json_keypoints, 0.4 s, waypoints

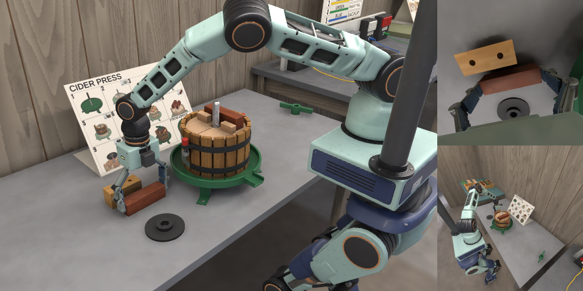R 448 418 21, 0 1 -100, 4 -100 0, 129. Base. Camera -310 859 671, 63 -61 -49, -69 -72 1
{"arm": {"points": [448.2, 417.6, 140.9, 445.6, 492.8, 21.3, 451.4, 343.7, 20.5]}, "base": [0.0, 0.0, 0.000]}

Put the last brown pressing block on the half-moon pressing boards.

{"arm": {"points": [448.2, 417.0, 164.6, 445.7, 487.3, 44.9, 451.1, 347.7, 44.2]}, "base": [0.0, 0.2, 0.000]}
